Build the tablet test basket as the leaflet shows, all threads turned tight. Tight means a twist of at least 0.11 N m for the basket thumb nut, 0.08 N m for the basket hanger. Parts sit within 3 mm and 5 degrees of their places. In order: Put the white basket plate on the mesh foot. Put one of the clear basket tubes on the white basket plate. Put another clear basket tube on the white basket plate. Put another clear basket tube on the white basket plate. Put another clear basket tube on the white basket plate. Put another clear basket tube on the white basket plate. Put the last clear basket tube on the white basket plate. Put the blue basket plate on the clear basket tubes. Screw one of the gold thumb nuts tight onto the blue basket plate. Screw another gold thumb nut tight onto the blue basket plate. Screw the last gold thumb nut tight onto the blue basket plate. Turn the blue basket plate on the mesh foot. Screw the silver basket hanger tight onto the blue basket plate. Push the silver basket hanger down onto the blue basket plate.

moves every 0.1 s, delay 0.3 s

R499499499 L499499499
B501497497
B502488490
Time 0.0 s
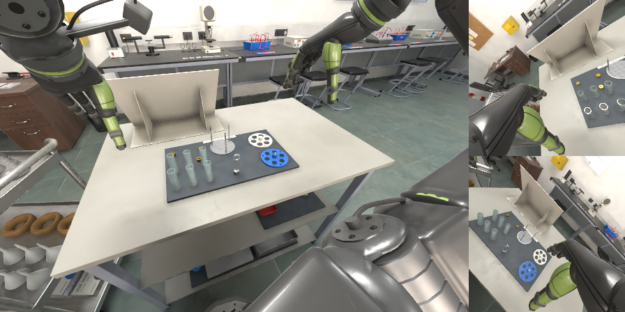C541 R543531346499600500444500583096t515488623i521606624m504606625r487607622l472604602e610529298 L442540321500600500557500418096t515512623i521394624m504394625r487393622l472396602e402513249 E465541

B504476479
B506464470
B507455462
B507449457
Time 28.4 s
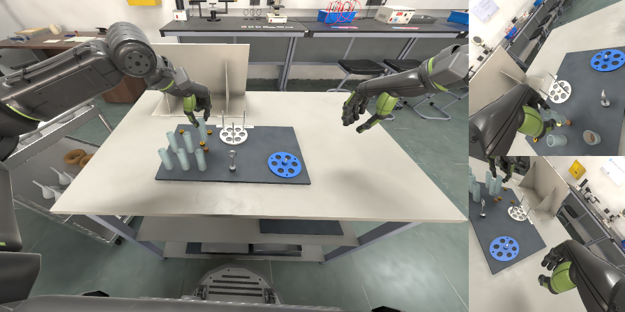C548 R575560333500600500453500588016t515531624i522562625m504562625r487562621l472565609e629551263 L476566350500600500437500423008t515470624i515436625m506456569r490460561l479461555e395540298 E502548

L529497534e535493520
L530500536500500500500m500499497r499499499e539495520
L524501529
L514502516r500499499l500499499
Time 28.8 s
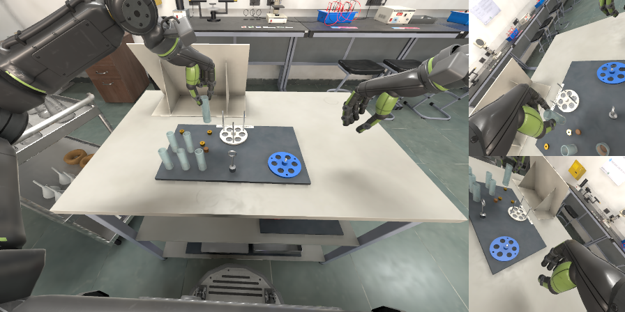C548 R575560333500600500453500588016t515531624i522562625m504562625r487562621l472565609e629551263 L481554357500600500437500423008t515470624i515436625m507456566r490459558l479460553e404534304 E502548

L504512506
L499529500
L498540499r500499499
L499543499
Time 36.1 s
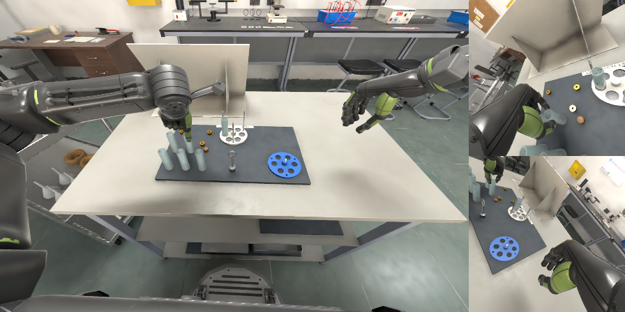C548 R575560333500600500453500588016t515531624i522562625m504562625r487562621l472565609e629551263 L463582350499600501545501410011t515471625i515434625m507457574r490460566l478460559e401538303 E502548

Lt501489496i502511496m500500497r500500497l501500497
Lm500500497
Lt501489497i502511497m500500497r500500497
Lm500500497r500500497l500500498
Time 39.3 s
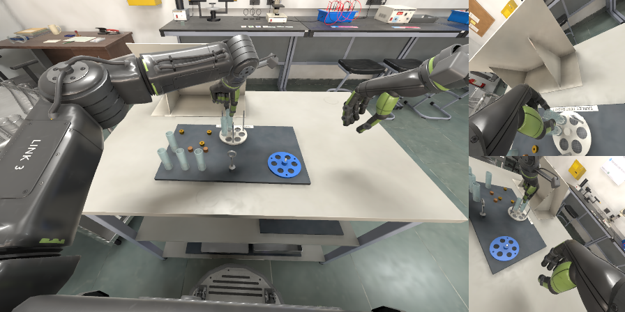C548 R574560332500600500453500588016t515531624i522562625m504562625r487562621l472565609e629551262 L496578376500600500545500410009t515470624i515436625m507455563r490458556l478458551e439533315 E502548

L497500499
L496501500
L496502500
hold
L499500499
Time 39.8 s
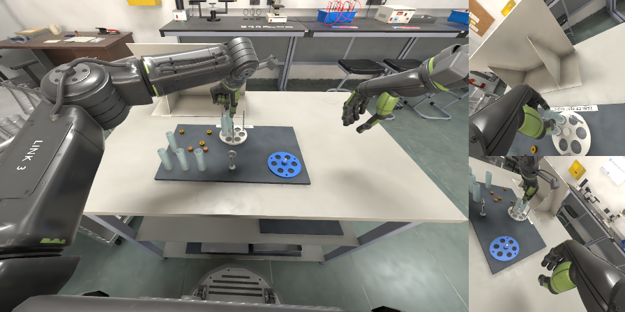C548 R574560332500600500453500588016t515531624i522562625m504562625r487562621l472565609e629551262 L495578376500600500544500410009t515470624i515436625m507455563r490458556l478458551e439534316 E502548

L499500498
L500500498
L500500499
L500501499
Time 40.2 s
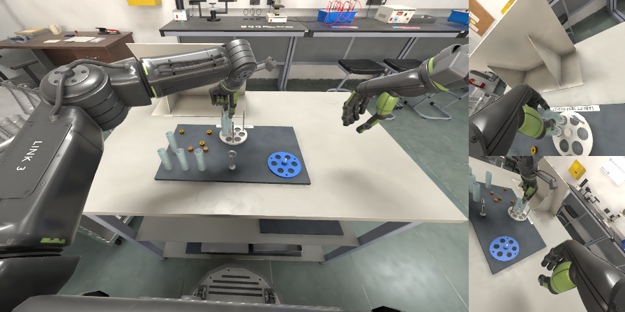C548 R574560332500600500453500588016t515531624i522562625m504562625r487562621l472565609e629551262 L495579376500600500545500410009t515470624i515436625m507455563r490458556l478458551e439534316 E502548

L499503499
hold
L498500499
hold
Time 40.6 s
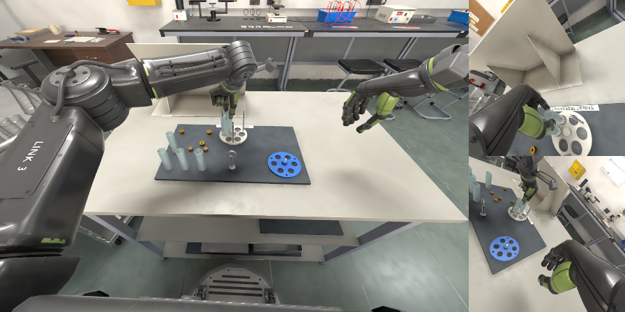C548 R574560332500600500453500588016t515531624i522562625m504562625r487562621l472565609e629551263 L495580376500600500545500410009t515470624i515436625m507455563r490458556l478458551e439535316 E502548

L499499499
Lt500492498i501508498r500499500
Lt500497499i500503499
Lt500501500i500499500r500501500
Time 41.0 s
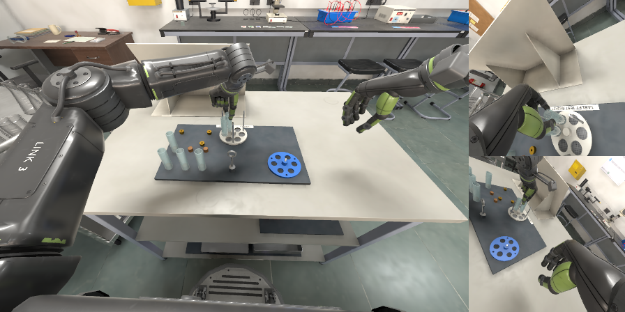C548 R574560332500600500453500588016t515531624i522562625m504562625r487562621l472565609e629551263 L495581376500600500545500410009t515470624i515436625m507455563r490458556l478458551e438535316 E502548

Lt500503500i500497500r500501500
Lt500504500i500496500
hold
Lt500503500m500501503r500501502l500501501
Lm500502507r500501503l501503503
Lm500502507r500501507l501502505
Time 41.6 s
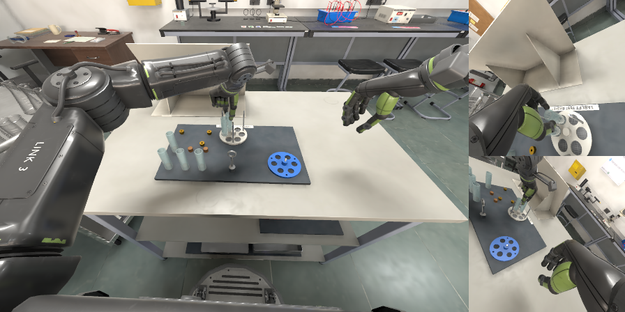C548 R574560332500600500453500588016t515531624i522562625m504562625r487562621l472565609e629551263 L495581376500600500545500410015t515474624i515432625m507455563r490458556l478458551e438535316 E502548

Li500499500m499501507l500501503
L499497499m499500502l500500502
L499491499m500500502r500500502l500500502
L499483499m500500502r500500502l501501502
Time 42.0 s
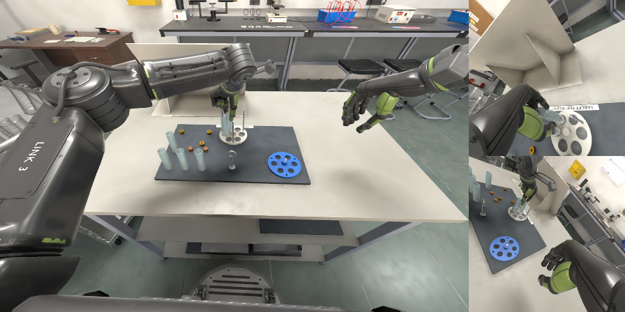C548 R574560332500600500453500588016t515531624i522562625m504562625r487562621l472565609e629551263 L495581376500600500545500410016t515476624i515431625m507457570r491460561l479461555e438535316 E502548

L499472499l500500502
L497467497500501500500t500502500i500499500m500499502r499500502l500500502
L490477481500511500500
L482492463500522500500r500500501e451494490
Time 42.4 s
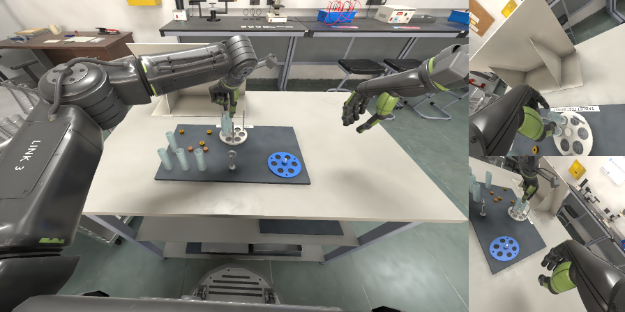C548 R574560332500600500453500588016t515531624i522562625m504562625r487562621l472565609e629551262 L495576376500600500544500410017t515476624i515430625m506457573r491460565l479462558e439534315 E502548

L477499454500527500500
L477500452500527500500
L478500453500527499500
L479501454499528499500
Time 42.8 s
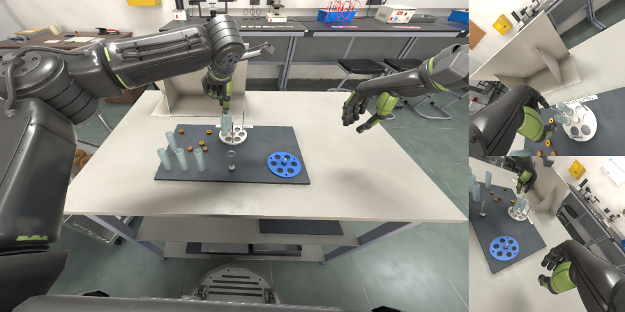C548 R574560332500600500453500588016t515531624i522562625m504562625r487562621l472565609e628551262 L490568366500600500525501403019t515477624i515429625m506456574r490460566l478461559e428529313 E502548

L479501453499528500500e454508474
L479502454499527500500e457507471
L481507460500524500500
L485512469499518500500
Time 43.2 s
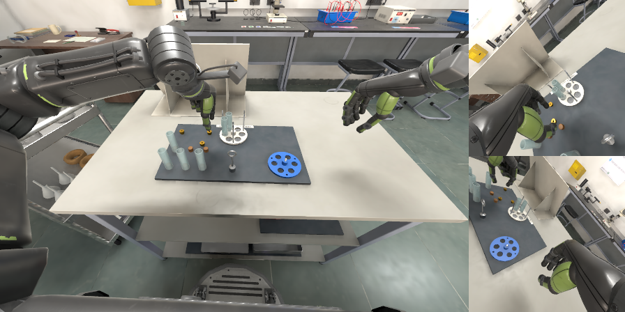C548 R575560333500600500453500588016t515531624i522562625m504562625r487562621l472565609e629551263 L481569347500600501485501401020t515477624i515429625m506456574r490460566l478461559e406532305 E502548

L492509482499511500500
hold
hold
hold
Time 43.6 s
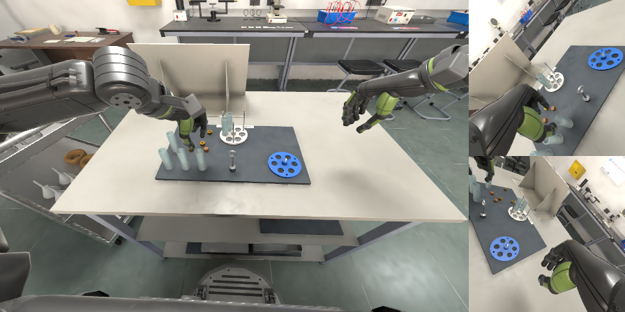C548 R575560333500600500453500588016t515531624i522562625m504562625r487562621l472565609e629551263 L475573332500600501455500411020t515477624i515429625m506456574r490460566l478461559e391537294 E502548

hold
hold
L499507498
L499516498
L499520498
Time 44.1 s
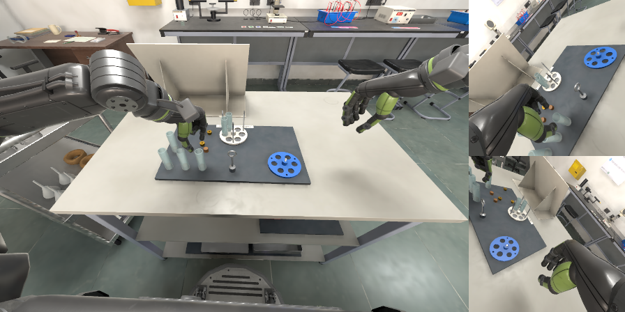C548 R575560333500600500453500588016t515531624i522562625m504562625r487562621l472565609e629551263 L475573331500600500454500411020t515477624i515429625m506456574r490460566l478461559e389538293 E502548

L500518498t500496500i500504500
L500511498
Li500504500
Lt500497500i500504500
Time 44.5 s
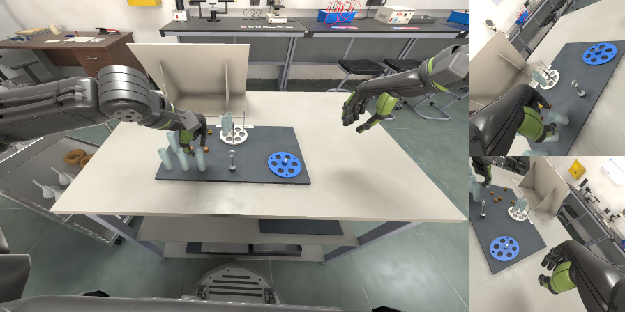C548 R575560333500600500453500588016t515531624i522562625m504562625r487562621l472565609e629551263 L475579331500600500454500411020t515477624i515429625m506456574r490460566l478461559e389540293 E502548

Lt500497500i500504500
L499499499i500505500
Lt500497500i500505500
Lt500499500i500502499
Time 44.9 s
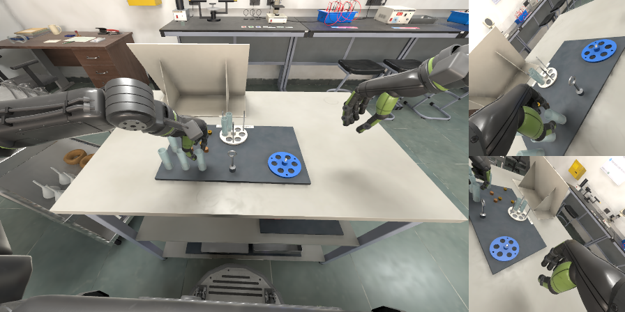C548 R575560333500600500453500588016t515531624i522562625m504562625r487562621l472565609e629551263 L475582331500600500454500411013t515473624i515433625m507456574r490460566l478461559e389542293 E502548

Lt501494499i501505498m500500498r500500498l501499499
Lt501490497i502509497m500500497r500500497l501499497
Lt501489497i501510497m500500497
Lt501489497m500500497r500500497l501500497
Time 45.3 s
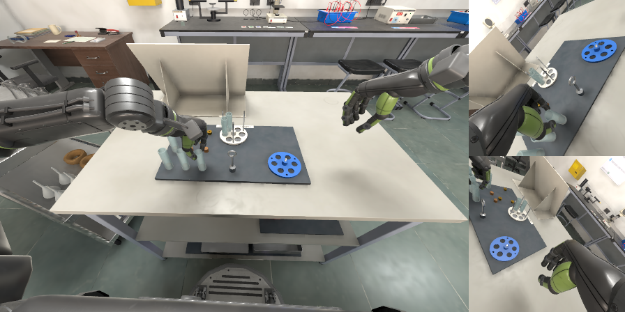C548 R575560333500600500453500588016t515531624i522562625m504562625r487562621l472565609e629551263 L475582331500600500454500411011t515472624i515436626m507456574r490460566l478461559e388542293 E502548

Li501510497m500500497r500500497
Lm500500497l500500498
Lm500500497r500500497l500500498
hold
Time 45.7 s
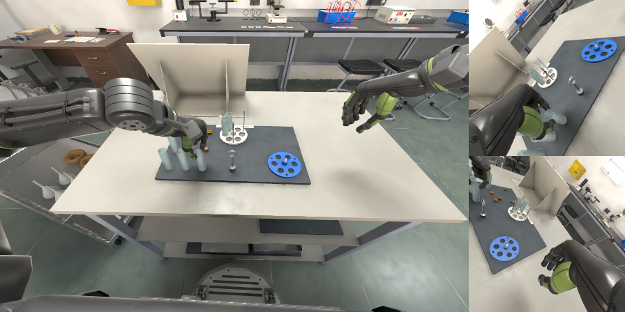C548 R575560333500600500453500588016t515531624i522562625m504562625r487562621l472565609e629551263 L475582331500600500454500411009t515471624i515437625m507456571r490460563l479460556e388542293 E502548

Lm500500497r500500497l500499498
L500499499
Lm500500497r499499498l500499498
hold
hold
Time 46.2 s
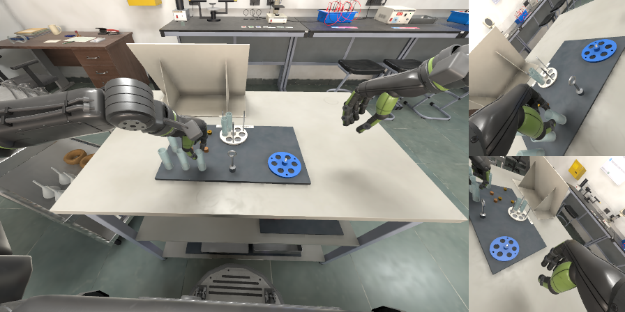C548 R575560333500600500453500588016t515531624i522562625m504562625r487562621l472565609e629551263 L475582331500600500454500411009t515470624i515437625m507456567r491460559l479460553e388542293 E502548

L499479499m500499498r500499499l500499499
L499458499
L500448499
L501450500r500498499e507475500
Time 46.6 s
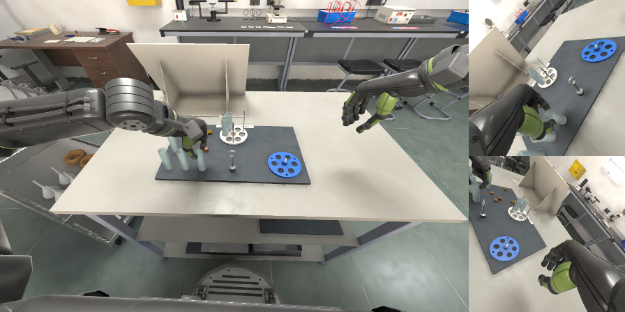C548 R575560333500600500453500588016t515531624i522562625m504562625r487562621l472565609e629551263 L475581331500600500454500411009t515470624i515437625m507456564r490459557l479459551e389542293 E502548

L504458506
L508467515
L516481527
L523493537
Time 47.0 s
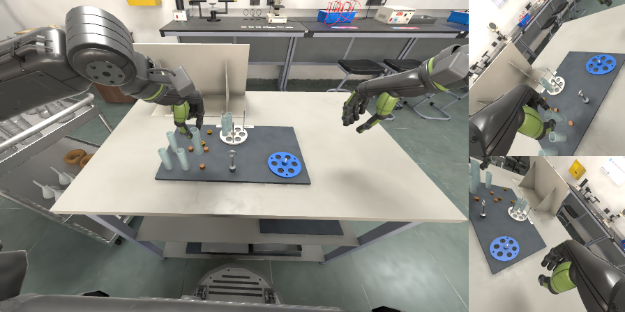C548 R575560333500600500453500588016t515531624i522562625m504562625r487562621l472565609e629551263 L475560331500600500454500411009t515470624i515437625m507455562r490458556l478458551e391533293 E502548

L525500541
L525501541
L525500541e533496518
L524500538
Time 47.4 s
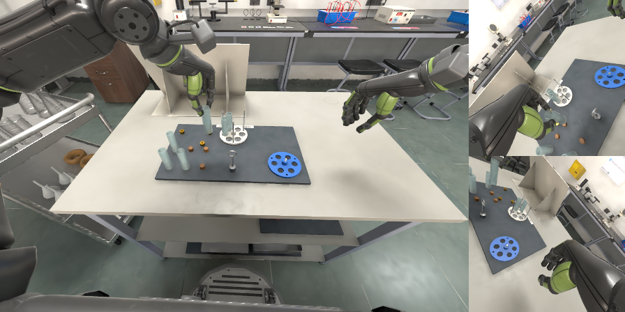C548 R575560333500600500453500588016t515531624i522562625m504562625r487562621l472565609e629551263 L483554344500600500454499411009t515470624i515437625m507455562r490457556l478458550e400528300 E502548

L516501526
L507507512
L501521503
L499535499
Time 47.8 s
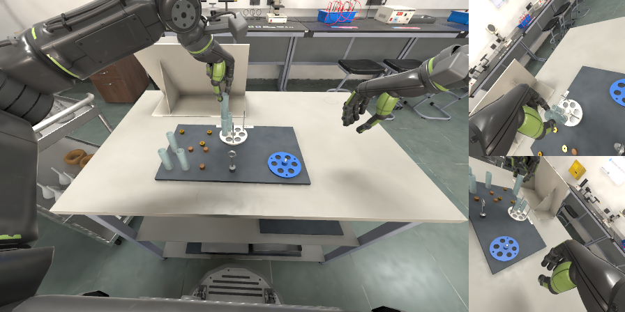C548 R575560332500600500453500588016t515531624i522562625m504562625r487562621l472565609e629551262 L494554361499600499454499411009t515470624i515437625m507455562r490457556l478458550e414527307 E502548

L498543499
L499541499
L499533499
L499522498e496510500
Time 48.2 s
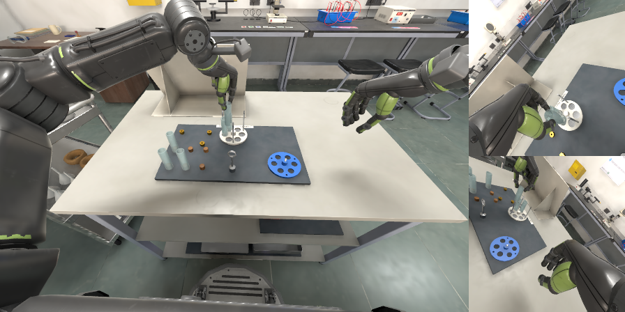C548 R574560332500600500453500588016t515531624i522562625m504562625r487562621l472565609e629551263 L495565363500600500454500411009t515470624i515437625m507455562r490457556l478458550e416532310 E502548

L499511498e499503500
hold
hold
hold
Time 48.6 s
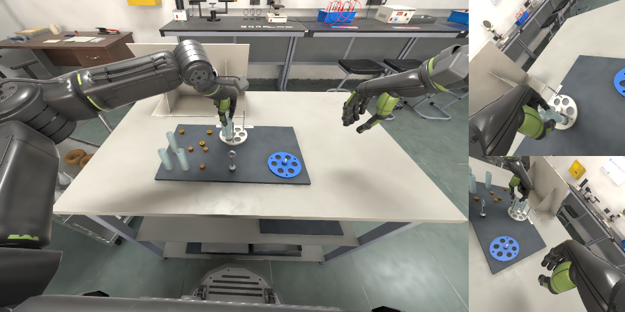C548 R575560332500600500453500588016t515531624i522562625m504562625r487562621l472565609e629551262 L495578363500600500454500411009t515470624i515437625m507455562r490457556l478458550e414539310 E502548

L499499499
L499501499
hold
L499501499
L498501499
hold
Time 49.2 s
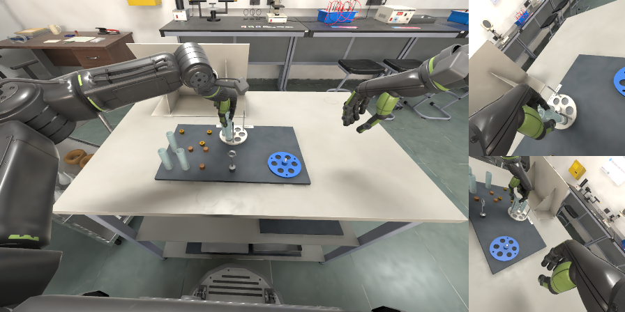C548 R575560332500600500453500588016t515531624i522562625m504562625r487562621l472565609e629551262 L495579363500600500454500411009t515470624i515437625m507455562r490457556l478458550e414539310 E502548

L499500499
hold
L500502499
L499504499
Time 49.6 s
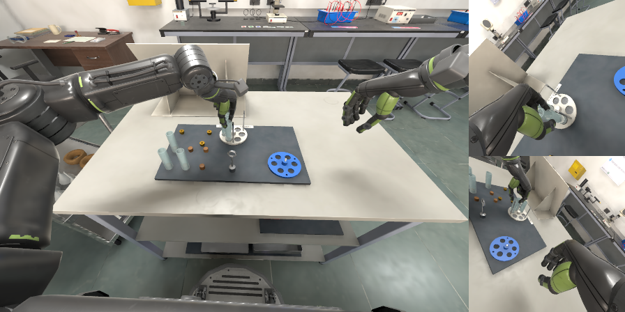C548 R575560332500600500453500588016t515531624i522562625m504562625r487562621l472565609e629551263 L494579363500600500454500411009t515470624i515437625m507455562r490457556l478458550e413540310 E502548

L499504499
hold
L498503500
hold
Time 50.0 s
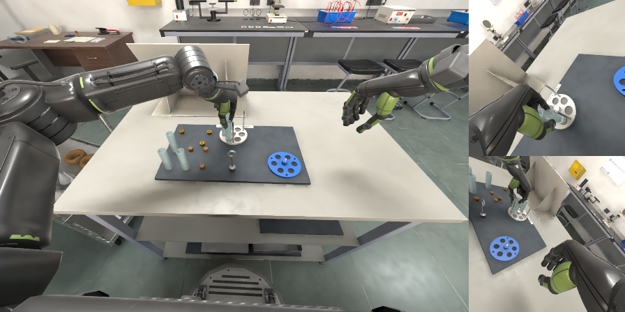C548 R575560333500600500453500588016t515531624i522562625m504562625r487562621l472565609e629551263 L495580363500600500454500411009t515470624i515437625m507455562r490457556l478458550e413540310 E502548

hold
L498500499
L498498499
L498495500
